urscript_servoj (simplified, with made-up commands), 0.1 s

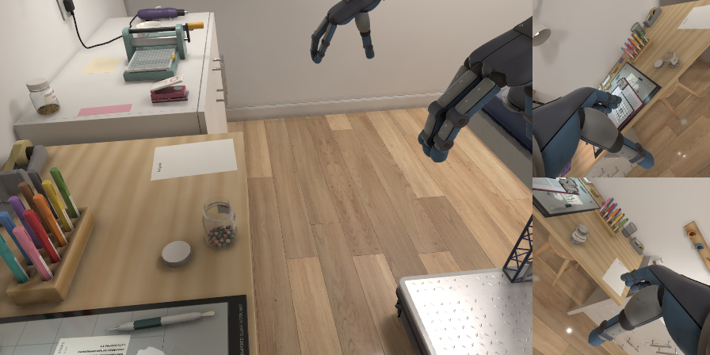R joints 18 4 2 136 66 10 -78, 595 -202 266, 0 0 -100, 100 0 0, 81, tips 13 -10 103, 18 89 104, 3 90 105, -11 90 102. L joints 2 -7 -15 132 24 21 -36, 574 205 340, 0 0 -100, -100 0 0, 81, tips 13 10 103, 18 -89 104, 3 -89 105, -11 -90 102. Torso joints 529. Camera 788 481 527, -4 -79 -62, -100 8 -4
right: servoj([0.3095, 0.0769, 0.0428, 2.3668, 1.1549, 0.1713, -1.3662])
right: rq_move(0)
right: set_thumb([0.013, -0.010, 0.103])
right: set_index([0.018, 0.089, 0.104])
right: set_middle([0.003, 0.090, 0.105])
right: set_ring([-0.011, 0.090, 0.102])
left: servoj([0.0266, -0.1171, -0.2535, 2.2956, 0.4115, 0.3631, -0.6295])
left: rq_move(0)
left: set_thumb([0.013, 0.010, 0.103])
left: set_index([0.018, -0.089, 0.104])
left: set_middle([0.003, -0.089, 0.105])
left: set_ring([-0.011, -0.090, 0.102])
set_torso([0.529])

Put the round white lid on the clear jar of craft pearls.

right: servoj([0.3072, 0.0764, 0.0407, 2.3667, 1.1466, 0.1717, -1.3577])
left: servoj([0.0274, -0.1171, -0.2530, 2.2950, 0.4095, 0.3647, -0.6278])
